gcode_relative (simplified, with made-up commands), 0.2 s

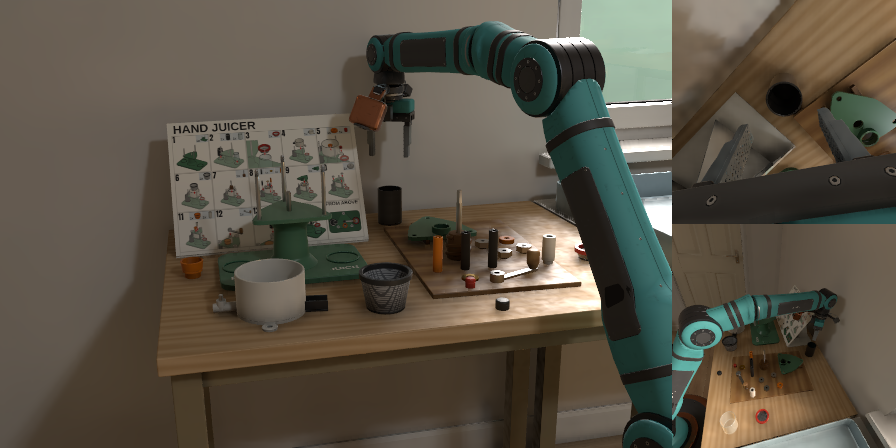R 914 145 175, 0 0 -100, -57 -82 0, 72. Camera -672 712 505, 92 -25 -29, -27 -96 -3

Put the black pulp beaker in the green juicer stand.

G91 G1 X-0.3 Y-0.7 Z-24.6 A0.0 B0.2 C0.1 S72.0
